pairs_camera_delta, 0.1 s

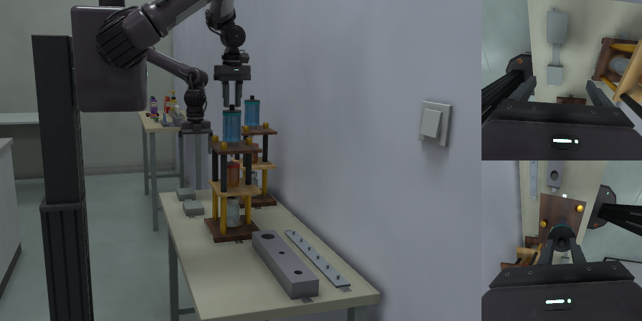R -28 -185 1466, -1 97 23, -86 11 -50, 32. L -175 -35 1769, -1 97 23, 96 -6 26, 101. Base. Camera 602, 1 -97 -23

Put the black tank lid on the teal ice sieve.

R: position x=+8 y=-9 z=-18 rotation rx=-0.1 ry=+1.0 rz=+0.3 grip=+40 | L: position x=+0 y=+0 z=+0 | base forward=+0 left=+0 turn_left=+0.0
